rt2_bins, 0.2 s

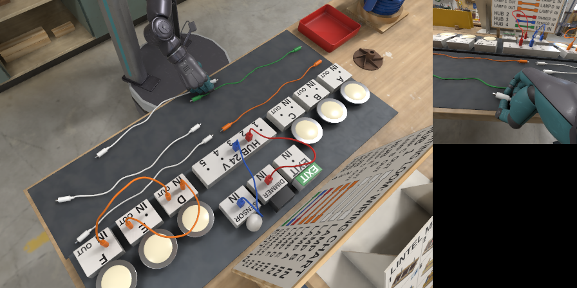R 439 -431 -3, 34 41 -85, 77 -64 0, 0, tips 18 34 104, 19 60 104, 6 36 87, -8 31 78, -18 32 70. Base. Camera 752 -1006 769, -22 44 -87, 88 47 1

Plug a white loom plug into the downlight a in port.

0 128 128 128 128 128 128 254 128 130 127 129 125 127 128 128 127 128 128 127 129 128 127 128 128 128
